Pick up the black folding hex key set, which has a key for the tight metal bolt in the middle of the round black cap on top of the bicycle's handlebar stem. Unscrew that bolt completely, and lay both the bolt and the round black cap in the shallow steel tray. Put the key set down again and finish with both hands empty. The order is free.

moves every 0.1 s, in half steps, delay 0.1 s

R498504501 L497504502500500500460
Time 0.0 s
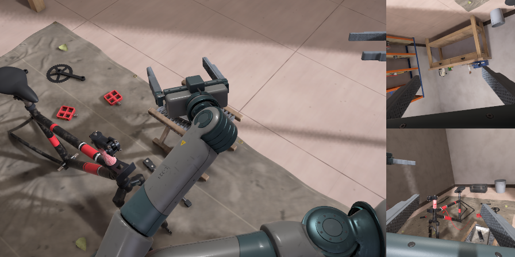C554 R622691463400507505507532594128e713752413 L492665416471529591404496471128e463683295

R498502501 L497506512499500496460
L492512530496498488460
L489522560493496476473
R497504502 L487534588488494467500
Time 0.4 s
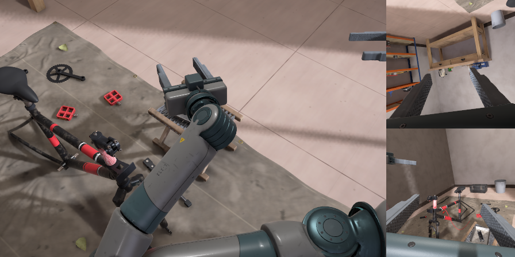C554 R622690463400507505507532594128e713752413 L492666418472531591404499471065e463683297

L492544609485492459500
L497552620481492457500
L507560623479490456500
L515566624477490457500
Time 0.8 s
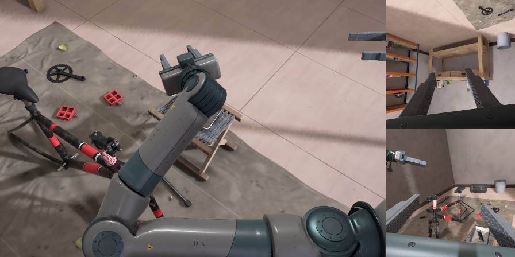C554 R622691463400507505507532594128e713752413 L491672435477544587407517467062e461685316

Re503498500 L527572623475488459500e521516660
L533578622475488461500
L539580617473486465500
L544584613471484469500
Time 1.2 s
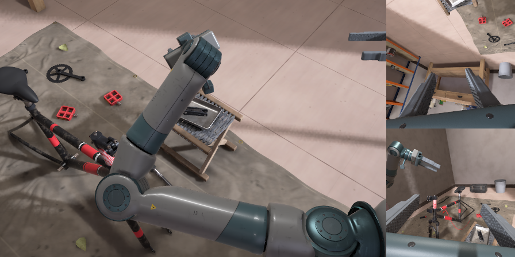C554 R622691463400507505507532594128e713752413 L495683454484560578415532458062e463688341

L548588611471484474500
L551592606471482477500
L551594602472480481500
L551598596471478484500
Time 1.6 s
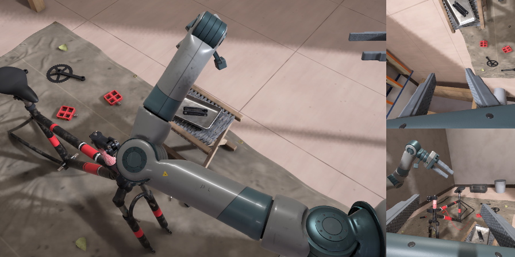C554 R622691463400507505507532594128e714752413 L503696472488575565425536445062e472691364

L551602592473476490500
L550606587471474494500
L548610584473472500500
L544612579473470504500
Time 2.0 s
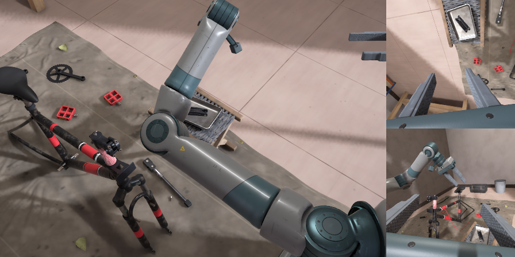C554 R622691463400507505507532594128e713752413 L512712486485585550435530430062e484694384

L540616573475468510500
L533618567477464516500
L526614560479462522500
L518608553484462529500
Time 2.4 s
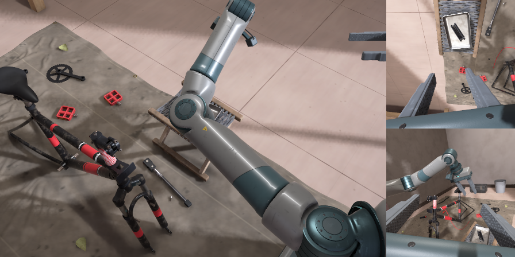C554 R622691463400507505507532594128e713752413 L518730498473590534448516416062e501696400

L507594544489464533500
L498582536492466537500
L493564527496468540500
L489550523499472543500
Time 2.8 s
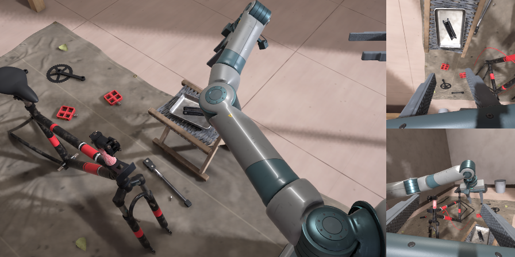C554 R622691463400507505507532594128e713752413 L520744505453586520465502407062e520699412

L486536518501474543500
L483526514503476545500
L485514510506478543500
L490506507505482538500
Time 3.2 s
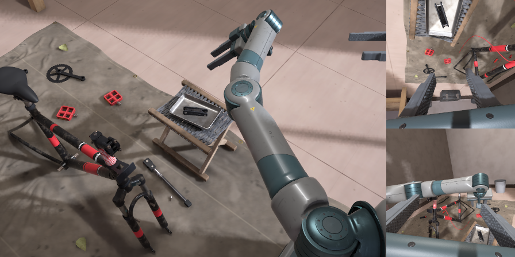C554 R622691463400507505507532594128e713752413 L519750507432572511479495402062e536702419

L493500505507488530500
L495500503505492521500
hold
hold
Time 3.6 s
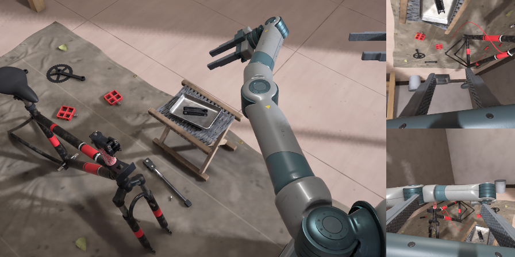C554 R622691463400507505507532594128e713752413 L518750508420560508487496401062e548704421

L498504501500500503500
hold
hold
hold
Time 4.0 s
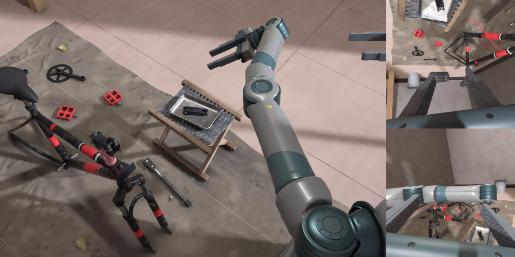C554 R622691463400507505507532594128e713752413 L518750508419558508488496401062e549704422

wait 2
L496508501
hold
L496508501
hold
L498506501
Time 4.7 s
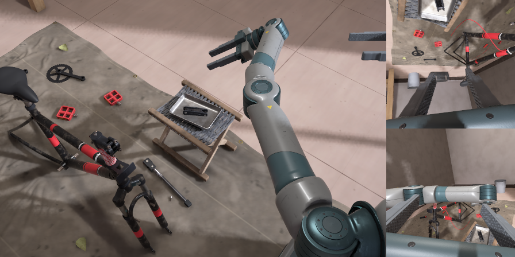C554 R622691463400507505507532594128e713752413 L517750508419558508488496401062e549705422

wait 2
R498504501
R498510501e502506499 L498510501e507500503
R498520501e502516499 L498520501e507508503
R498532501e503528500 L498532501e507522503
R497544502e501540502 L498544501e504536502
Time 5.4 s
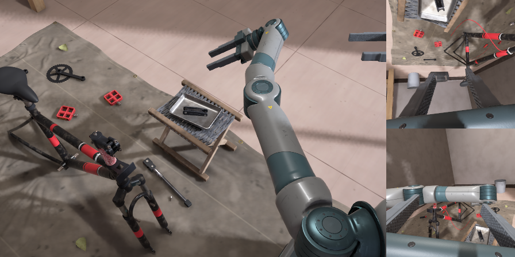C554 R622691463400507505507532594128e713753413 L517751508419558507488496401062e550705422

R497554502e503550500 L498556501e504548502
R497564502e502558496 L498566501e506556501
R498568501e503560493 L498570501e508558501
R498562501e504556495 L500564500e506554501
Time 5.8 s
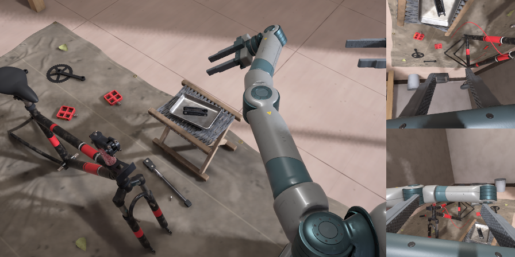C554 R622699463400507505507532594128e713760413 L517759508419558507488496401062e550712422

R498558501e503554498 L500560500e506550501
R498552501e503550500 L500554500e503548500
R498552501e501550502 L498554501e504548502
R498554501e503552500 L498554501e504550502
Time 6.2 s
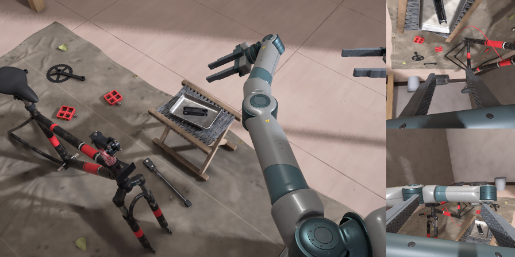C554 R622708463400507505507532594128e713769412 L517768508419558507488496401062e550721422

R498556501e503552500 L498556501e504550502
R498556501e503552500 L498556501e503552500
R498554501e503552500 L498556501e503550500
R498558501e502554499 L498558501e504552502
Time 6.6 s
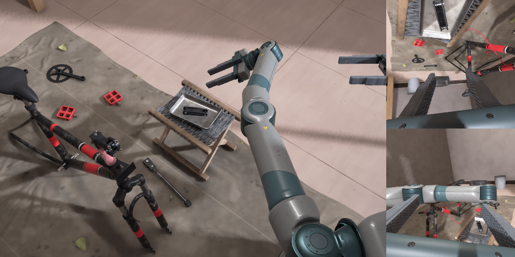C554 R622717463400507505507532594128e714777412 L517776508419558507488496401062e550729422

R498558501e502554499 L498560501e504552502
R498558501e502554499 L500558500e504552502
R498554501e501552502 L500556500e503550500
R498556501e502554499 L500558500e503552500
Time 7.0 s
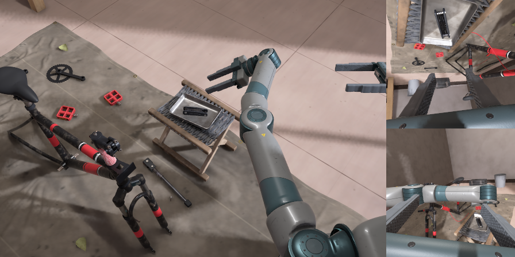C554 R622725463400507505507532594128e714786412 L517785508419558507488496401062e550738422

R498552501e501552502 L498554501e503550500
R498556501e501552502 L498556501e503550500
R498556501e501554502 L498558501e503552500
R498560501e502556499 L500562500e503554500
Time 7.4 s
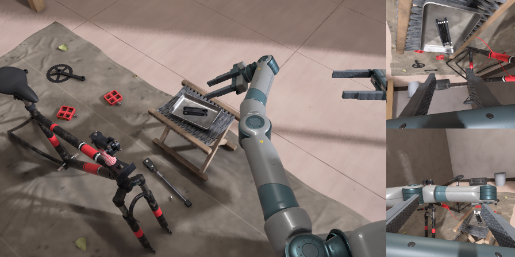C554 R622733464400507505507532594128e713794412 L517793508419558507488496401062e550746422

R498558501e503554500 L500558500e503552500
R498556501e503554500 L500558500e503552500
R498558501e503554500 L498558501e503552500
R498558501e502556499 L497560500e503554500
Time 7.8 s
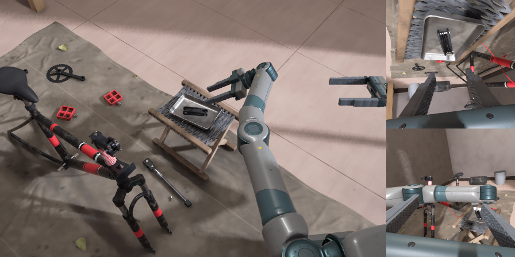C554 R622742464400507505507532594128e714803412 L518802508419558507488496401062e550755422

R498556501e500554500 L498558501e503552500
R500554500e501552502 L500554500e501550502
R500548500e501548504 L500548500e500546500
R500540500e502540506 L500540500e498540501
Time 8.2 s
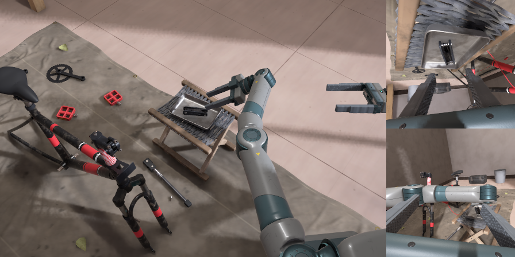C554 R622751464400507505507532594128e713812412 L517810508419558507488496401062e550763422

R498526501e501528504 L498528501e500528500
hold
R498508501
hold
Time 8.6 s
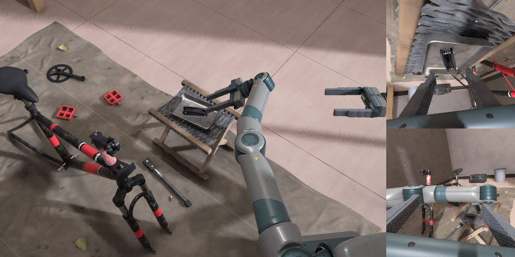C554 R622755464400507505507532594128e713817413 L517815508419558507488496401062e550769422

hold
L486518500
L471526504502502499500
L458536503
L456538504
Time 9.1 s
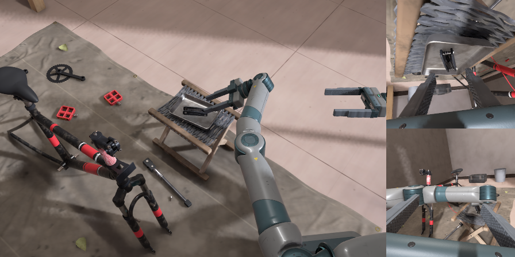C554 R622756464400507505507532594128e713817413 L516816508419558508488496401062e549770422

L464544504502502499500
L473546504
L482546503
L491540501
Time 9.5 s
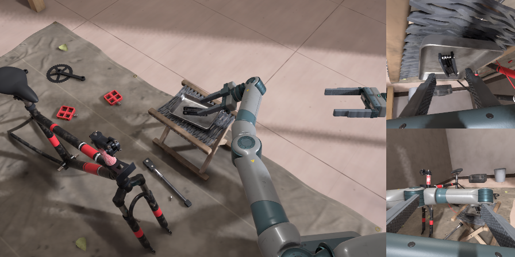C554 R622756464400507505507532594128e713817413 L510822509420559509487497401062e547773421

L497528502
hold
hold
L500506500500502500460
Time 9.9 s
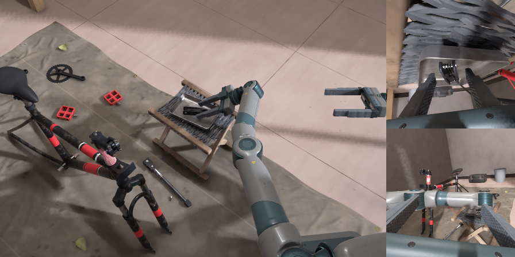C554 R622756464400507505507532594128e713817413 L509827509420559509486497401062e548775421

L500504500500502500460
L499504498500500500460
L500504500
hold
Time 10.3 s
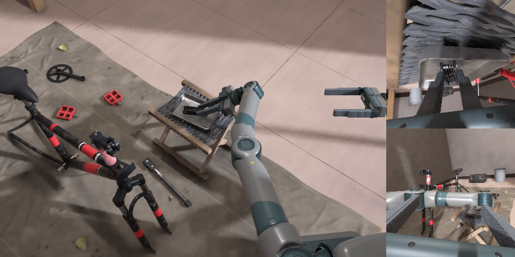C554 R622756464400507505507532594128e713817413 L509827509420559510486497401028e547775420

hold
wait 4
L501504502
hold
hold
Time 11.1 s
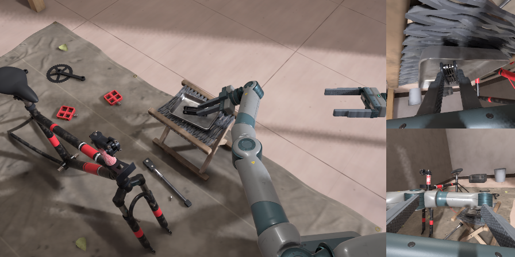C554 R622756464400507505507532594128e713817413 L509827509420559509486497401028e548775420

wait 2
R498502501 L500502500
R498496501e501492502 L500496500e494488499
R498486501e501482502 L500486500e494478499
R497472500e502470499 L498474501e497466500
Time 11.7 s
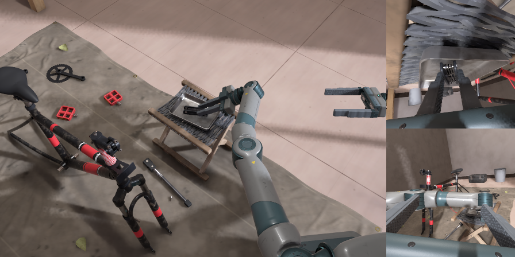C554 R622756464400507505507532594128e713817413 L509827509420559510486497401028e548775420

R499462498e502458499 L498462501e500456500
R499452498e502450499 L498452501e500448500
R500444500e502442503 L500442500e496442501
R498438501e502440506 L500438500e494440499
